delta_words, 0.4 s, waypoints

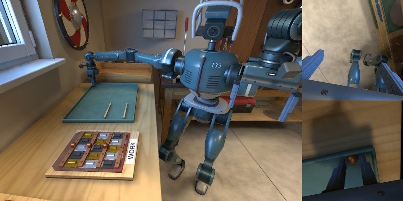R -434 424 1087, 0 100 0, -3 0 100, 27. L 295 205 355, 0 100 0, -82 0 57, 110. Base. Camera 455, 1 46 89, 100 -2 0

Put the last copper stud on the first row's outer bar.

R down 9
